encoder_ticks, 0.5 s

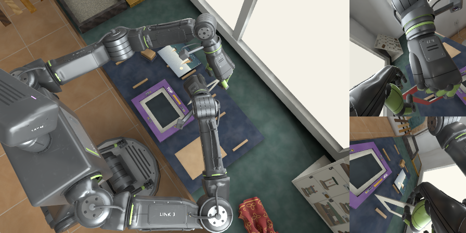R joints 82 41 -77 104 82 -53 -37, 528 -60 191, 49 2 -87, -1 100 1, 0, tips 18 36 106, 20 50 106, 6 47 65, -10 43 56, -22 42 51. L joints 86 -3 -56 41 85 -83 -47, 591 -72 224, 4 4 -100, -6 100 3, 19, tips 16 -23 107, 17 -71 108, 6 -44 75, -10 -40 66, -22 -39 59. Torso joints 413. Base. Camera 238 -318 1042, 17 25 -95, 81 -58 -1
2985,2515,1178,3233,2986,1442,1623,0,18,36,106,20,50,106,6,47,65,-10,43,56,-22,42,51,3030,2015,1406,2515,3019,1107,1512,19,16,-23,107,17,-71,108,6,-44,75,-10,-40,66,-22,-39,59,413,0,0,2048

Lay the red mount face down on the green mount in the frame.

2985,2512,1177,3233,2984,1442,1626,0,19,53,97,23,37,95,6,46,63,-10,42,56,-21,41,52,3028,2010,1405,2501,3018,1112,1501,19,17,-23,107,16,-71,108,6,-44,75,-10,-40,67,-21,-39,59,413,0,0,2048
